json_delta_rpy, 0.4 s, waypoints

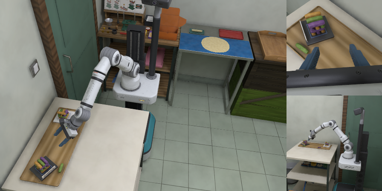R 722 -295 964, 39 -60 -70, -73 -67 17, 68. Base. Camera 1472 268 2180, -70 -8 -71, -16 99 5

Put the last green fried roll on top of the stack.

{"arm": {"position": {"x": 69.5, "y": 26.3, "z": -32.8}, "rotation": {"roll": -2.5, "pitch": -5.4, "yaw": -21.0}}, "base": {"forward": -0.1, "left": 0.0, "turn_left": 0.0}}
